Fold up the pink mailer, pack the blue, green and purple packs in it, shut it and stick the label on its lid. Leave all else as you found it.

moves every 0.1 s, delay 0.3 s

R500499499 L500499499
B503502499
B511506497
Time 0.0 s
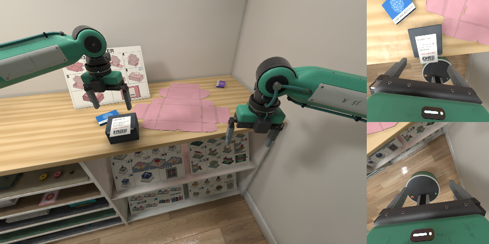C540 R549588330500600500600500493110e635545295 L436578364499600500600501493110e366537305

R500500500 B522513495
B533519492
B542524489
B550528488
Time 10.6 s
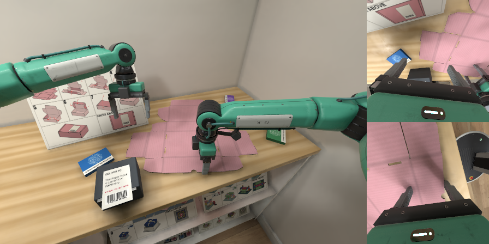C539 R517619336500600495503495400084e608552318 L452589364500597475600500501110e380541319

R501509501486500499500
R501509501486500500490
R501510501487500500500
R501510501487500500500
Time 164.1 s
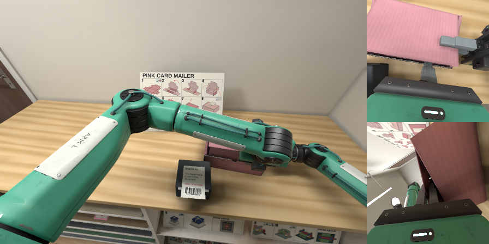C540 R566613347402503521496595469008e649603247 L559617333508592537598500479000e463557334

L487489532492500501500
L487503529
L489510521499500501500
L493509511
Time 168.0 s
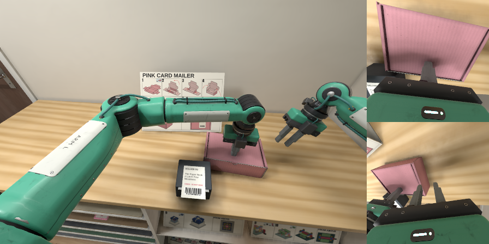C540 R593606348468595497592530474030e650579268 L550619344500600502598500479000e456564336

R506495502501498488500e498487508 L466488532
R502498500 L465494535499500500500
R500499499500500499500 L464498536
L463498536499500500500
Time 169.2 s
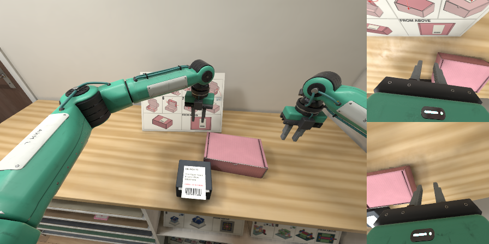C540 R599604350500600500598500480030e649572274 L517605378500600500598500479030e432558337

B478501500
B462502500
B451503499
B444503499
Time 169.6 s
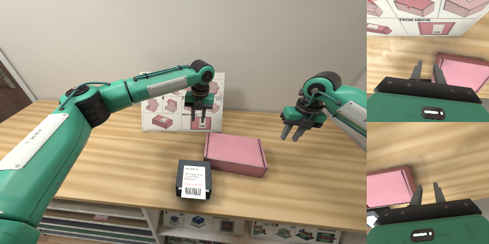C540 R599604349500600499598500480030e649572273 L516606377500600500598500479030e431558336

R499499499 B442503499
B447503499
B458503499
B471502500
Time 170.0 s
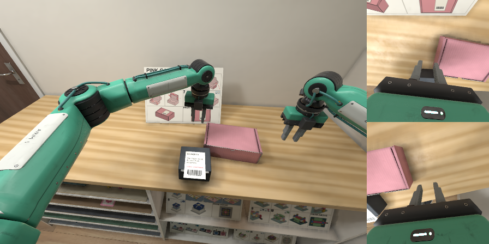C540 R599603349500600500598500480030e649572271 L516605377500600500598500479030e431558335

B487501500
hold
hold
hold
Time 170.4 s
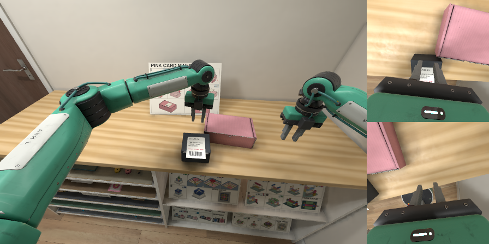C539 R599603351500600500598500480030e649573276 L516605379500600500598500479030e432558339

hold
hold
hold
hold
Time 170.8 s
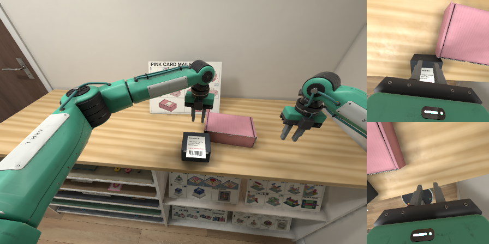C540 R599604350500600499598500480030e649572274 L516606378500600500598500479030e431558337

hold
hold
hold
L497498491504506502510
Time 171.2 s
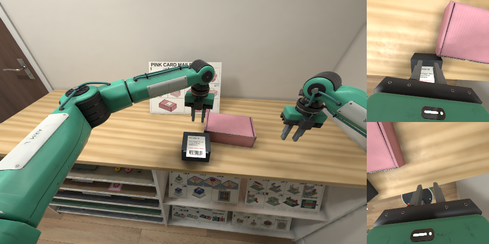C540 R599604350500600500598500480030e649572274 L516606378500600500598500479030e432558337

L496499484507512505500
L496498480509516507500
L497498480509516507500
L497497480508515506500
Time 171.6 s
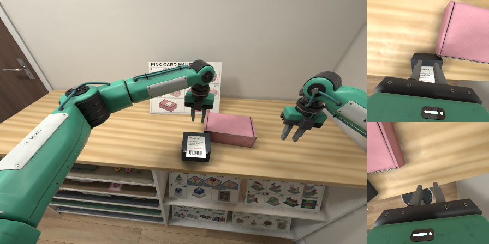C540 R599604350500600500598500480030e649572274 L516605376498600503596503473040e430557337

L497498480508515506500
L497498480509515507500
L497498480509515507500
L497497481508516506500e499488499
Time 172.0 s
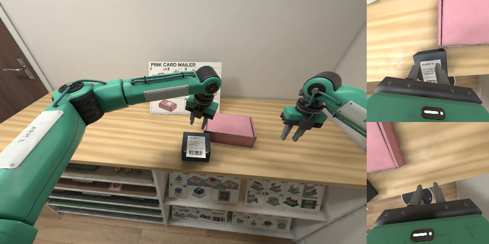C540 R599604350500600500598500480030e649572274 L515605368491598517587516454040e428554337

L497497481508516506500
L497497481509515507500
L498498480508515507500
L498498479508515506500
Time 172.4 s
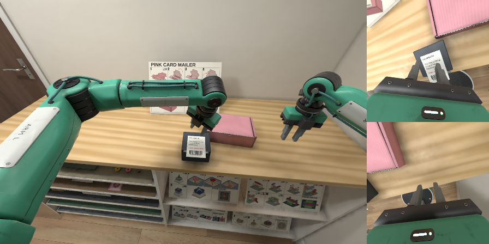C540 R599604350500600500598500480030e649572274 L514604360488594532572531438040e427549337

L497499479509515506500
L497501479509515506500
L497504478508515507500
L497506478508515507500
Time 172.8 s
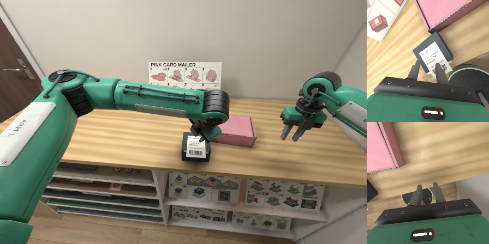C540 R599604350500600500598500480030e649572274 L514604353488588545556544430040e427546336

L497507477508515507500
L497507476509516506500e508494499
L497508476509515506500e508493500
L496508476508515506500
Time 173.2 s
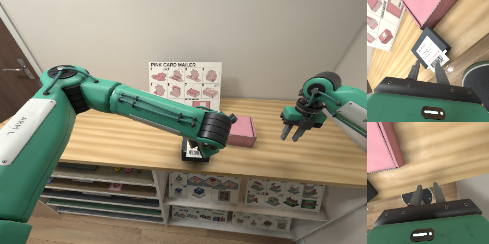C540 R599604350500600500598500480030e649572274 L512606343492580560533559426040e429543336

L497508477508515507500
L497508476508515507500
L497508477508514506500
L498504485505509504500
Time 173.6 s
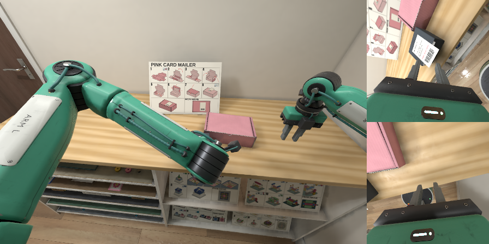C540 R599604350500600500598500480030e649572275 L511609334500571570510570429040e433541336

hold
L499499499
hold
L499501501
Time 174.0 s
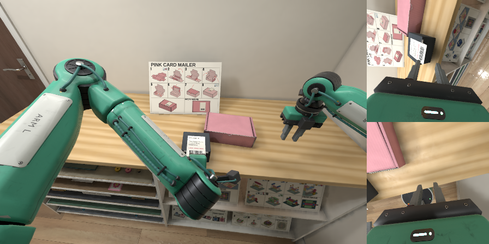C540 R599604350500600500598500480030e649572275 L511612327507564576494577436040e438540336

L501507511500501499500
L502514523e491504500
L501515528500501500500
L501511526
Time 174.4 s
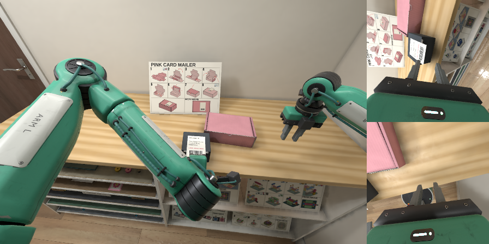C540 R599604350500600500598500480030e649572275 L511612327508565576494576436040e437541336

L502508523
L501505520
L500502512
hold
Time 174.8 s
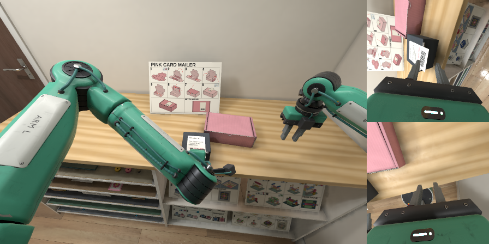C540 R599604350500600500598500480030e649572274 L512618339508565576493576436040e433542336

hold
L499499499501500500460
hold
L499499499
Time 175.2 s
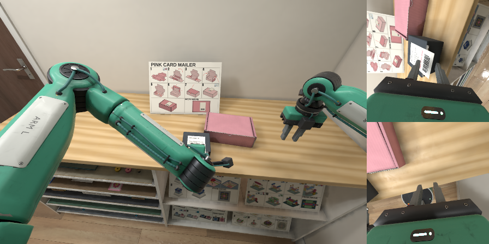C540 R599604350500600500598500480030e649572274 L513619343509565576493576436040e432543336

hold
hold
hold
L499502502
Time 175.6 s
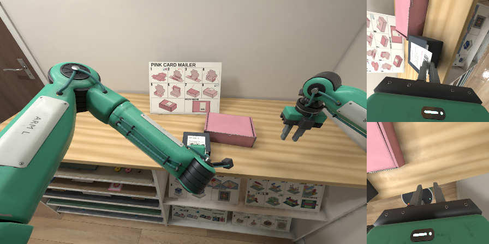C539 R599603350500600500598500480030e649572275 L513618343509563577493577437006e432542337

L500493504
L500482506
L500477506498501500500e489483496
L500471506e488480495
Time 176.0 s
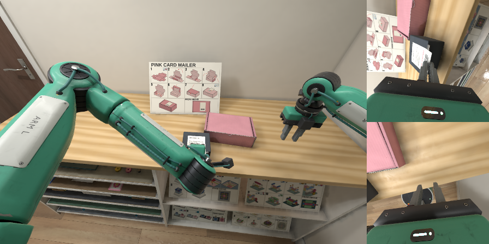C539 R599604350500600500598500480030e649572275 L513617343509563577493578438004e432541337

L500470506e490480494
L500470503e492481494
L500470502e492482494
L499472502
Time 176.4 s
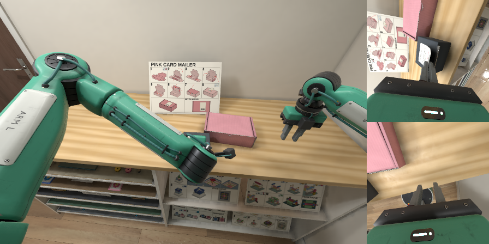C540 R599604350500600500598500480030e649572274 L513608346509564576493577436000e428534334

L499482501
hold
hold
hold
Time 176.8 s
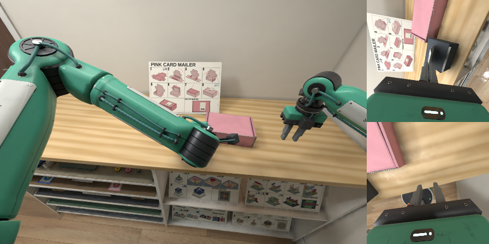C540 R599603350500600500598500480030e649572275 L513596347509564576493577436000e425527332

hold
L517499513503501499500
L535499528506502499500
L544499536507502499500e535508505
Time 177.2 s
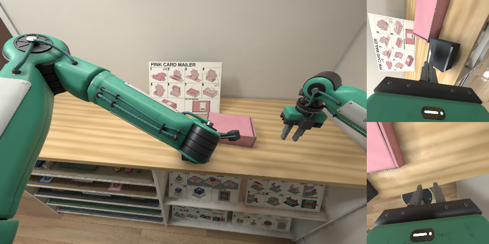C540 R599603350500600500598500480030e649572274 L513596347509564576493577436000e425527332

L544498536507503499500e534506503
L543498536507503499500e534508502
R498499502 L542498535507503498500e534511501
R498499521 L543497535508503498500
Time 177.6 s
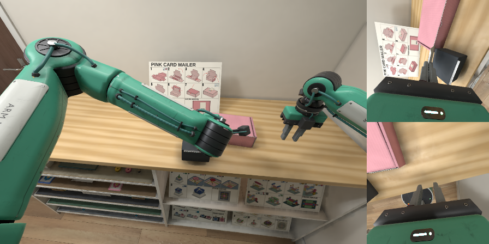C540 R599604350500600500598500480030e649572274 L528596359511558581492581442000e438530333

R497500542e482492532 L543498535508503499500
R497500554e476490539 L540501534507503499500
R497499556e472493540 L536504531506503498500
R497500554501500500500 L525512520505502498500
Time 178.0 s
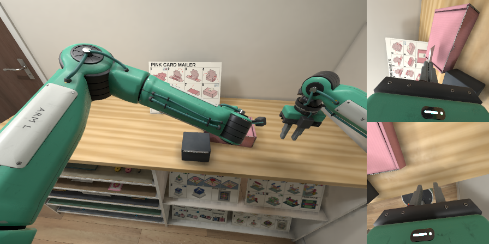C539 R599604356500600500598500480030e645571281 L546595374515550586491587451000e452534334

R496499553 L514520509
R493500550 L505525500
R488501547 L500525496e507517501
R478504538 L498524492e506512500
